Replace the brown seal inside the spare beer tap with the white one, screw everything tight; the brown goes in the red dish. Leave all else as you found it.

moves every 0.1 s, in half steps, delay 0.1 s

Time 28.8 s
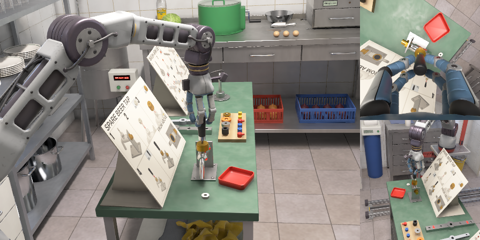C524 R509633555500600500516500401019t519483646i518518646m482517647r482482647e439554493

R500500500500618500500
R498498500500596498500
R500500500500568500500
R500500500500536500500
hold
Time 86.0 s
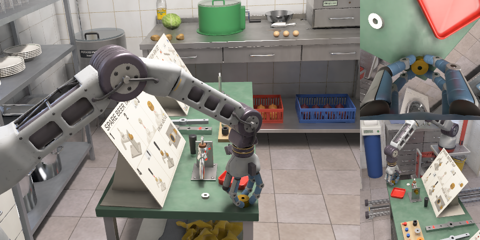C524 R535680514500600500590500544015t519484646i518515646m482516646r482483645e462570479

Ri501483493m501484494r501517493
Ri501483493m501484494r501517493
Rt499509497i501487495m501488496r501513495
Rt500503499i500495499m500496499r500505499
R500502500500502500500t500499500i500501500m500501500r500499500
hold
Rt500499500i500501500m500501500
Ri500501500m500501500r500499500
Rt500497500i500503500m500503500r500497500
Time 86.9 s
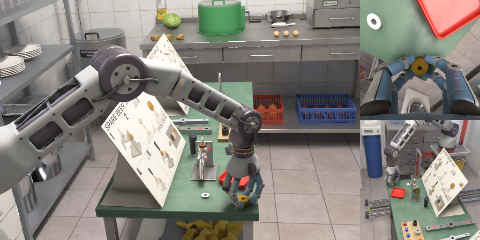C524 R535680514500600501590500543020t520482646i518518646m482519646r482481646e462570479

R500494502t499492500i500509500m500508500r500492500
R500482502500502500500t499487500i500513500m500512500r500488501
R500462502502506498500t499491500i500510500m500509500r500490501
R500448502503512495500i500505500r500496500
R496434509508524492500r500500501
R490428521512536489500r500501500
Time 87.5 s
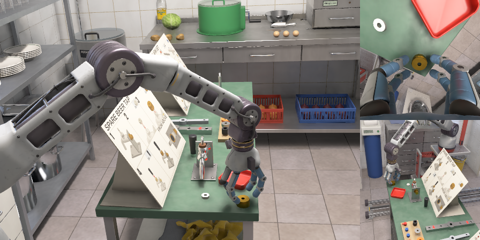C524 R535672514503600502593497537043t518470646i518529646m482529646r482470646e458563477

R478422540518546488500
R468424559522552487500t500500501m500500501
R459428571524552486500
R454436578524552488500
R451440581527550492500
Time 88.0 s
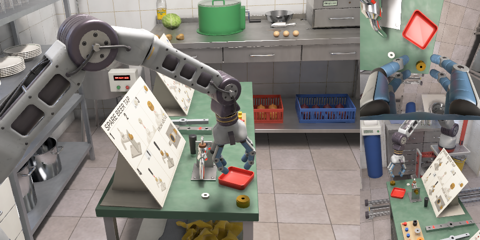C524 R528653528518597516598483494043t518470647i518529646m482530647r482471646e444547477

R451442581529550493500
R451444581529550493500
R450448579532548495500
R454460570532546497500
R462474558533544499500
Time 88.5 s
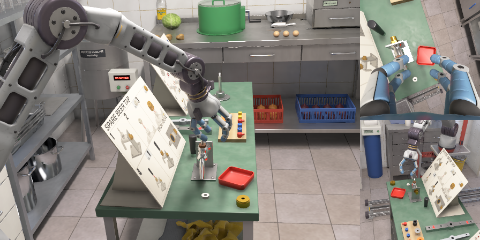C524 R516638549533590530585486449043t518470647i518529646m482530647r482471646e429537480

R472498541531538499500
R481514525526530498500
R492524510516520500500
R497520505510510500500
hold
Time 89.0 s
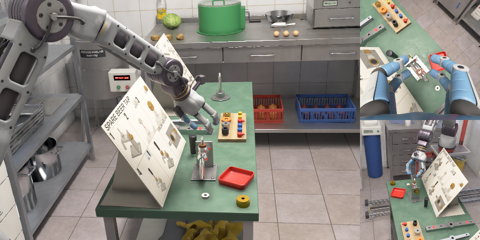C524 R511639557542582538568499426043t518470647i518529646m482530647r482471646e426536481

R500502500502502500500
hold
hold
hold
R500510498t500504499i500497500m500496499r500503500
R500520498t500503499i500498500r500502500
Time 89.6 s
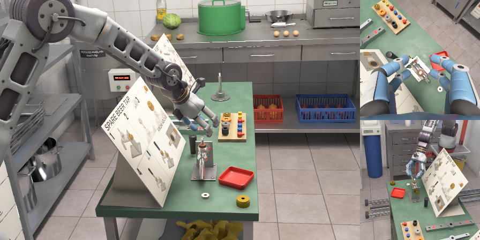C524 R511640557543582539567500425043t518470647i518529646m482530647r482471646e426536482

R500536498t500507498i500491498m500490497r500509498
R500544500t500502500i500498500m500498500r500502500
R500542500498500502500t500502500i500497500m500497500r500504500
R500530500t500506499i500491498m500491498r500509498
R500522500500500500500t500499501i500501501m500502501r500499501
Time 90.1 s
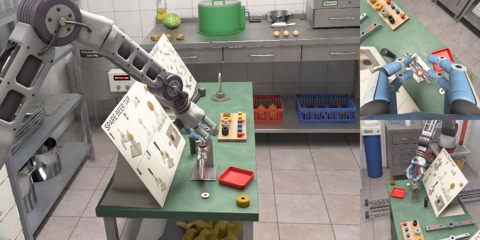C524 R511649557542582538567500425033t518476646i518524646m482523646r482476646e429540484

R500518500m500503501
R500510500
hold
Rr500499500
hold
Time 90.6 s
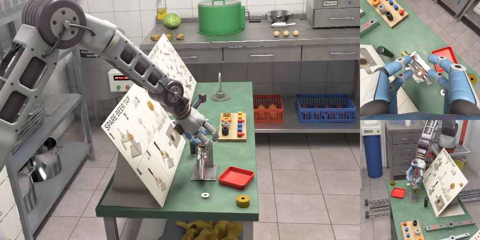C524 R511652557542582538567500425034t518475647i518525647m482525646r482475647e430541485

Rt500502500i500498500m500499500r500502500
Rt500506500i500495500m500495500r500506500
hold
R500500500500502500500t500506500i500495500m500495500r500506500
Rt500506500i500495500m500495500r500506500
Rt500505500i500495500m500495500r500506500
Rt500505500i500495500m500495500r500501500
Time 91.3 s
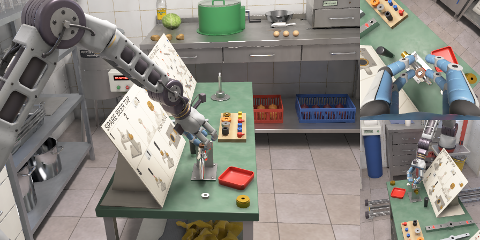C524 R511652557543582538566500425017t518484647i518518647m482519647r482482647e430541485

Rt500505500i500495500m500501500
R500500500502502502500t500504500i500495500
Rt500501499i500498499m500497499r500505498
Rt500504498i500493497m500489497r500511496
Rt500509495i500487493m500482493r500518493
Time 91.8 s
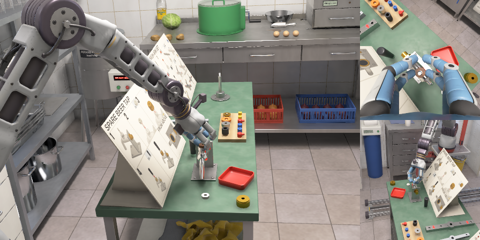C524 R511652557543582538565501424006t518489646i518512646m482518647r482483647e430541485

R500498498t500512495i500483492m500478491r500522491
R500492500i500487494
R500480500t500501500i500498500m500488497r500512496
R500464500t500496501i500505502m500495499r500506498
R502448500t500496501
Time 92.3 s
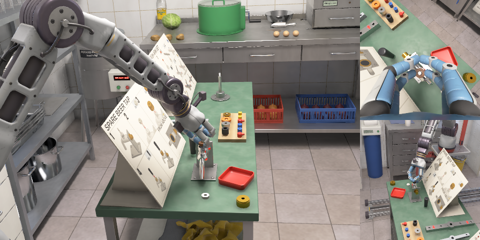C524 R511648557543582538565501424000t518493645i518507644m482517647r482484647e429539484

R508442498500502500500
R517442494500504500500t500504498i500495498m500487495r500513495
R545470482498506500500t500510496i500487494m500480492r500521492
R575502469498508500500t500510496i500486494m500479491r500522491
R590540463498508500500
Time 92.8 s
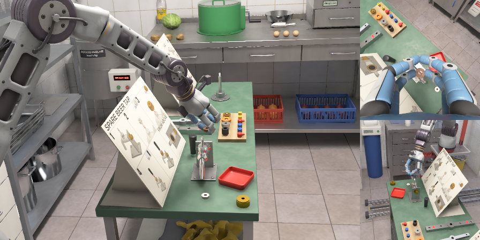C524 R520639553544582536562501422000t518494644i518506643m482517646r482484647e430538480

R584558464500508498500t500500499i500499500m500488496r500512496
R568578472500506498500t500495501i500505501m500495498r500506498
R550586478500506498500i500505501r500506498
R530584487500506498500i500504501
R515568493500506498500t500504499i500495498m500487496r500513495
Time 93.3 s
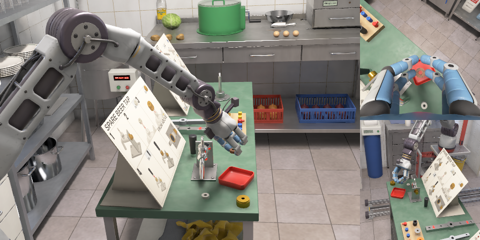C524 R536658547546582533557500418004t518490645i518510644m482518647r482484647e444551483

R503548497t500510496i500487494m500480492r500520491
R502530498t500510496i500486494m500478492r500521491
R500512500r500521491
Rt500501500i500499500m500489496r500512496
Rt500496501i500506502m500495498r500506498
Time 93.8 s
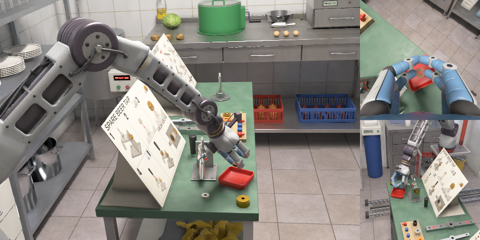C524 R536665546547582532556500417000t518494644i518505643m482516647r482484647e446554485

R500500500t500496501
Rt500497501
Rt500503499i500495498m500487495r500513495
Rt500509496i500487494m500480492r500520491
Rt500510495i500486493m500479491r500521490
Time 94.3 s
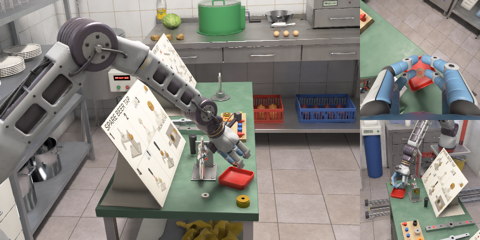C524 R536665546547582532556500417000t518493644i518506643m482517646r482484647e446554485

Rt500508497i500489496r500521491
Rt500500501i500500501m500490497r500511497
Rt500496502i500506503m500495499r500505499
R500504500t500496501
R500512500i500504501
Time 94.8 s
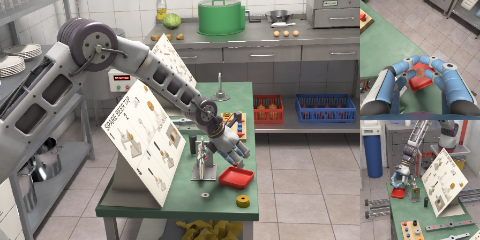C524 R536665546547582532556500417002t518491645i518509645m482517647r482483647e446554485

R500526502t500503498i500496498m500488496r500513495
R500540502t500509496i500487494m500481492r500520491
R500544502t500510495i500486493m500479491r500522490
R500538500t500508497i500489495r500521491
R500526500t500501500i500498500m500487496r500513496
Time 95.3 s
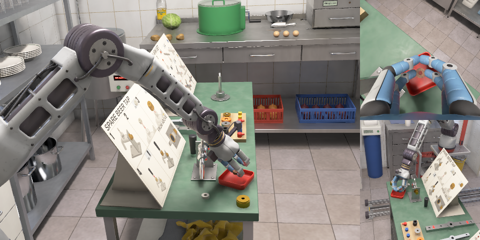C524 R537674547547582532556500417000t518494643i518505643m482516646r482485646e449559487

R500520500t500496502i500505502m500495498r500505498
R500514500i500505502
R500508500r500506498
R500502500t500503499i500496499m500488496r500512496
Rt500509496i500488494m500481492r500520492
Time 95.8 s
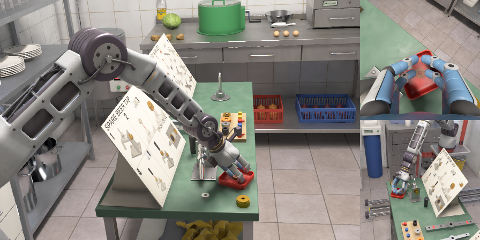C524 R537677547547582532556500417003t518491645i518510645m482517646r482484647e450561488

Rt500510495i500486493m500479491r500521491
Rr500521491
Rt500504498i500492496m500482493r500518492
Rt500497500i500501500m500489496r500510496
Rt500487502i500512503m500500499r500499499
Rt500484503i500517504m500505501r500494500
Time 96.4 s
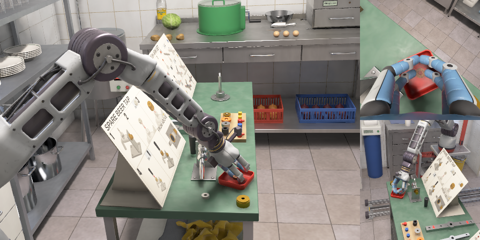C524 R537677547547582532556500417001t518490644i518507643m482517646r482483647e450561488

Rm500506501r500494500
R500500500500498500500m500506501r500494500
R500496500m500503500r500497500
R500490500m500501500r500499500
R500480500t500501500i500500499m500499500r500501500
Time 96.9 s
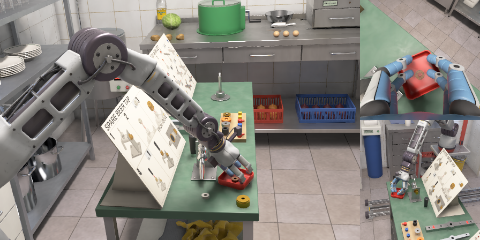C524 R537676547547582532557500418029t518477647i518522647m482523647r482477646e450560488

R500466500i500499500
R500460500
R500468500500502500500
R502480500
hold
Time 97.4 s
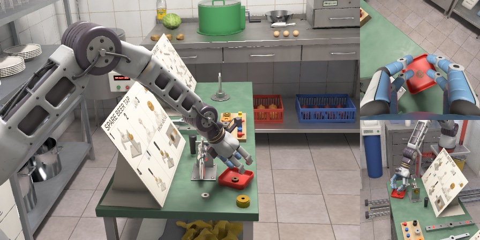C524 R537668547547582532556500417027t518478647i518521647m482522647r482478646e448556486

R500498500
Ri500501500
hold
Rt500498500i500502500m500501500r500499500
Rt500488503i500512503m500512503r500488503
Rt500472505i500530504m500530504r500470505
Rt500458501i500544501m500543501r500456501
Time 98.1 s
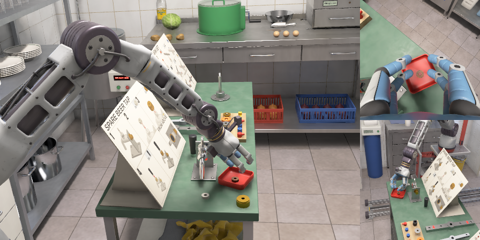C524 R537668547547582532556500417050t518467650i518533650m482532650r482468650e447556486

Rt500461498i500541497m500542497r500458497
hold
Rt500486497
Rt500494498
hold
